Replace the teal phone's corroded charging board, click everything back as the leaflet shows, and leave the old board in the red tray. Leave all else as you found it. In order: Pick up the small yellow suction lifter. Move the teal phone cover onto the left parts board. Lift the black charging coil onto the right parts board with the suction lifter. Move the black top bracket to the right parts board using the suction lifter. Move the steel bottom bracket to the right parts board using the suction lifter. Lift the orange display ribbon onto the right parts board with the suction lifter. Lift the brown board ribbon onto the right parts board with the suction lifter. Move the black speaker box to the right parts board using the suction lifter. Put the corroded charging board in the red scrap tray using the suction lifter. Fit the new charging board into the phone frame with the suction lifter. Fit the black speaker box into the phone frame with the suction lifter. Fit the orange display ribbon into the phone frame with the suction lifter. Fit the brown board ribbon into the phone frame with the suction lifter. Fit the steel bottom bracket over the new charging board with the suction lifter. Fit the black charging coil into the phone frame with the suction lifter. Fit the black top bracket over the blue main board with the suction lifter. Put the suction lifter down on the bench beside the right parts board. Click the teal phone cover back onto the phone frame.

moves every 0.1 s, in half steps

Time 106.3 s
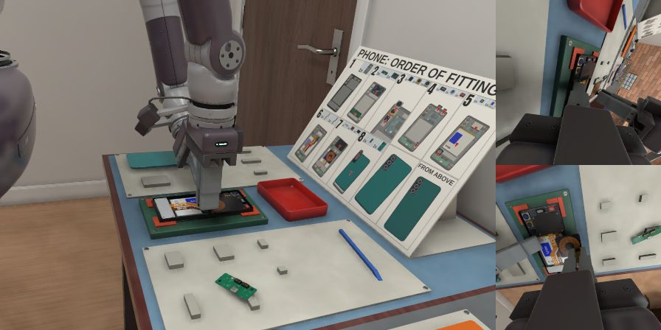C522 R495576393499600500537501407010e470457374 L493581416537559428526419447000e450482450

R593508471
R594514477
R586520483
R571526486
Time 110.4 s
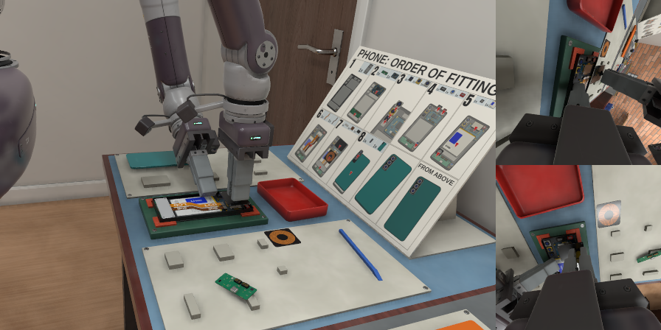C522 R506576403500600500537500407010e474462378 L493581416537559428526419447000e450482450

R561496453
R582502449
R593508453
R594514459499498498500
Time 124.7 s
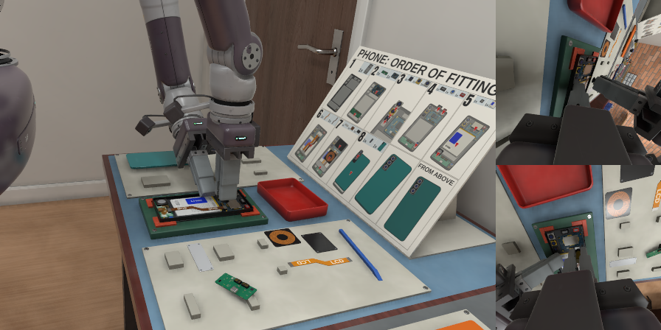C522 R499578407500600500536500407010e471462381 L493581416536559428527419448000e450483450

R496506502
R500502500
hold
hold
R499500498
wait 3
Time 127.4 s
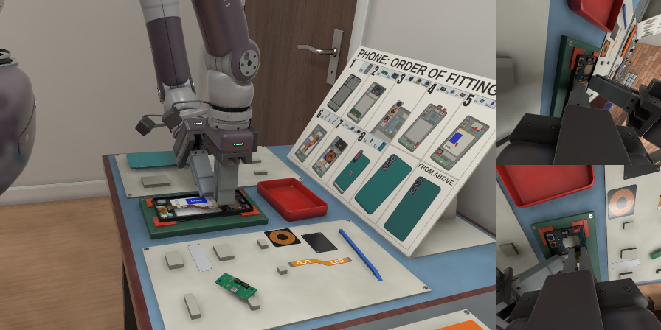C522 R499580407500600500535500406010e472464382 L493581416536559428527419448000e450483450

R499474498
R500482500
hold
hold
hold
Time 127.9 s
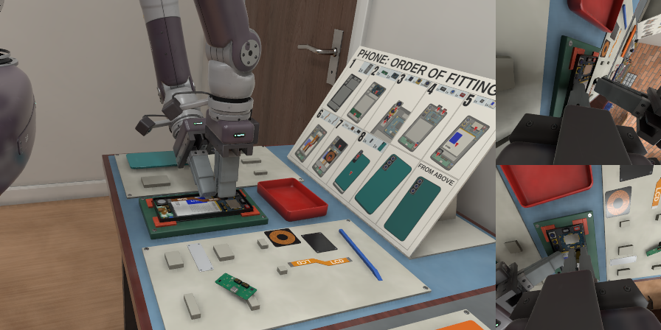C522 R499577407500600500535500406010e470461381 L493581416536559428527419448000e450483450

hold
R513496478
R534494456
R555496441
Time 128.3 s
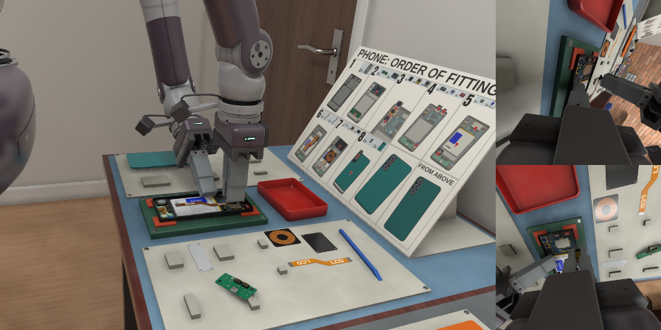C522 R504576401500600501535501406010e473461378 L493581416536559428527419448000e450483450

R571500433498500501500
R580508432
R581514439
R576520446
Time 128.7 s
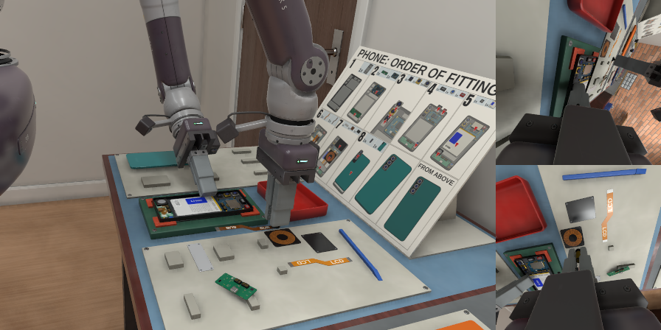C522 R522578387499600500535501406010e483465369 L493581416536559428527419448000e450483450

R564524454
R543526469
R521524485
R507520496
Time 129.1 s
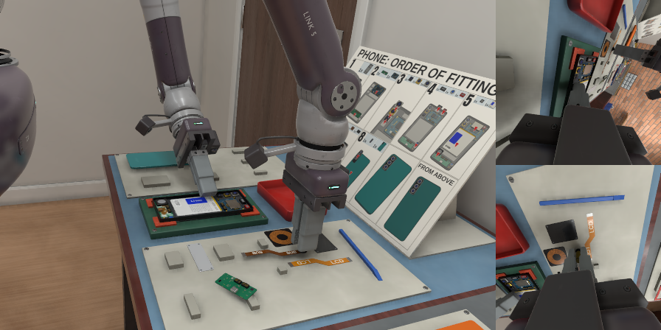C522 R530583381499600500535500406010e489472366 L493581416536559428527419448000e450482450

R500514500500500496500
R498506501504500487500
R497502499511500477500
R495502498512500471500
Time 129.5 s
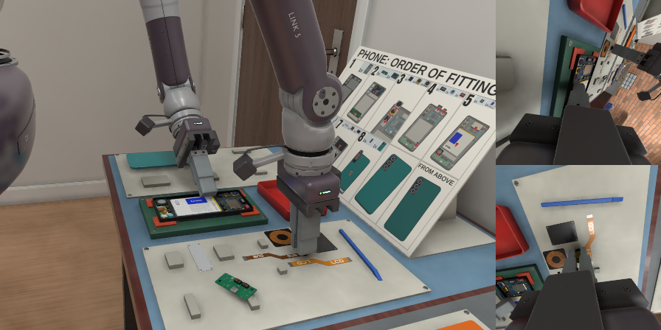C522 R530585381512599505535500406010e488470365 L493581416537559428526419448000e450483450

R494502496511500472500
R495502498505500484500
hold
hold
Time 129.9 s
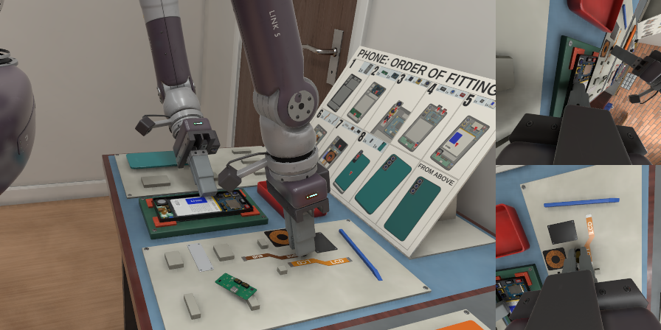C522 R529585381522597508535500406010e485468364 L493581416537559428527419448000e450483450

R498492501
R494482501
R483474506
R464470514499500503500
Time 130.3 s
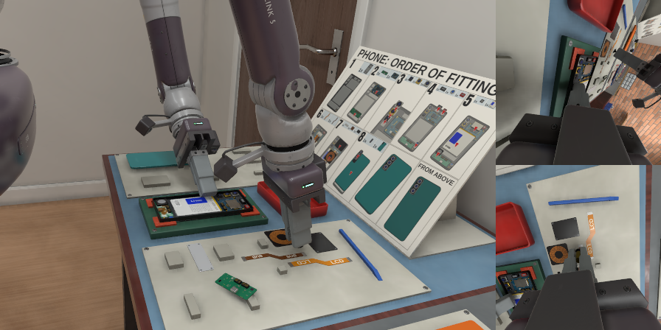C522 R527581382522597508535500406010e483465364 L493581416536559428527419448000e450483450

R439470522497500508500
R417476531496500511500
R405482535496500511500
R404486535497498513500
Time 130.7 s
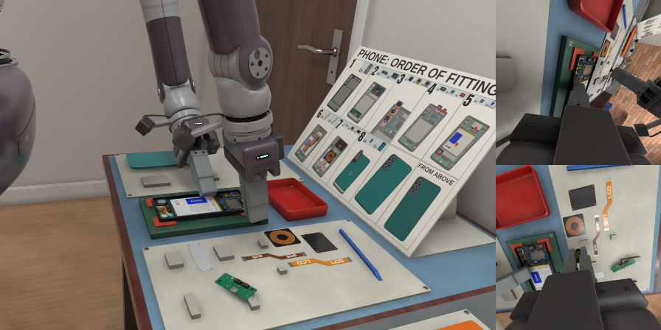C522 R509575389516599505535499406010e473458368 L493581416537559428527419448000e450483450

R405492537496498513500
R405496539496500513500
R404498540497500513500
R405502542497500513500
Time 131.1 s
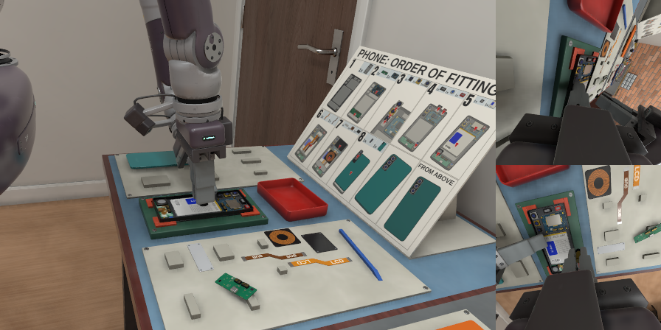C522 R489574397508600502536499407010e464455374 L493581416537559428527419448000e450483450

R409506542496500513500
R420510541497500513500
R440514537499500512500
R463516528
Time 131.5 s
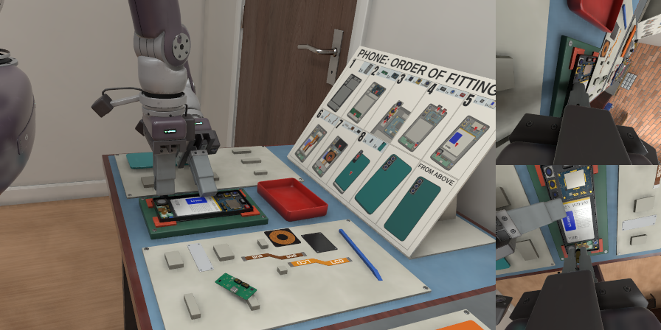C522 R474577406501600500535499406010e457456382 L493581416537559428526419448000e450483450

R483512515
R495508503501500502500
hold
hold
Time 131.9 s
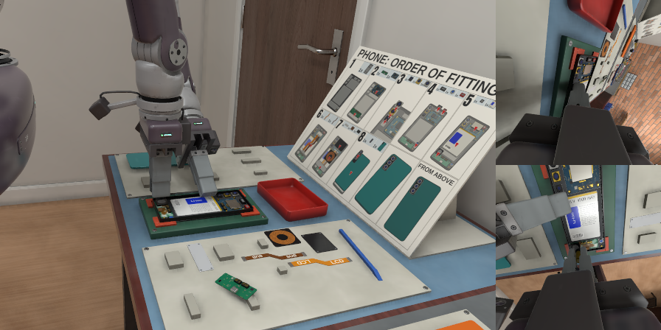C522 R473578407500600500535500407010e457457384 L493581416537559428527419448000e450483450

hold
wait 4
R501506502
R502514504
R501512502
